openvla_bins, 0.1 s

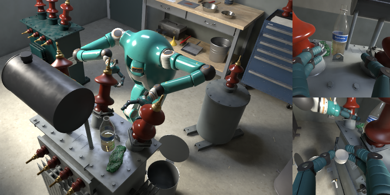R -171 -86 1534, 38 85 -38, -80 9 -59, 23, tips 0 -21 146, 12 16 146, -12 21 147. L -83 87 1326, -66 55 -51, -75 -53 39, 88, tips 0 53 146, 12 -52 147, -12 -52 146. Camera 1996, 6 -76 -65

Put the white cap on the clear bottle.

128 128 128 128 128 128 15 128 128 128 128 128 128 128 128 128 117 123 115 121 119 119 178 128 128 128 128 128 128 128 128 128
